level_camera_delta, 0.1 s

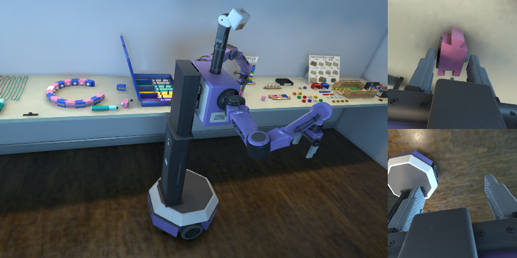R 629 687 958, 0 100 0, 32 0 -95, 94. L 527 892 1974, 0 100 0, -81 0 -59, 49. Base. Camera 937, 8 56 82, 99 -14 0

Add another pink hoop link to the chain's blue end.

R500500500500500500500 L500500500500500500460 B500500500
